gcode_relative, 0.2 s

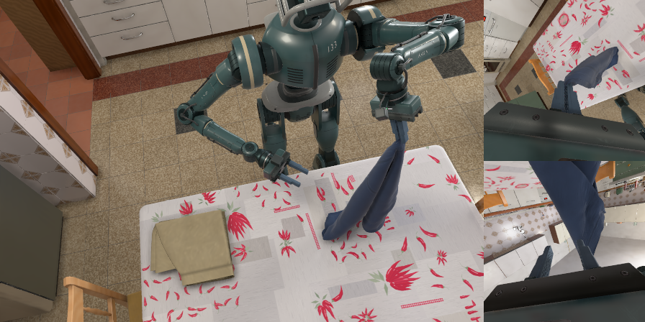R 415 -128 253, 72 69 0, -69 72 -1, 47. L 528 102 558, 44 20 -87, -71 -52 -48, 3. Base. Camera 997 -340 1404, -52 2 -85, 22 97 -11

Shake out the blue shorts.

T1 G91 G1 X-2.7 Y5.1 Z1.4 A-0.1 B0.0 C-2.4 S46.7
T2 G91 G1 X1.6 Y0.8 Z0.4 A-0.8 B1.9 C5.4 S5.7
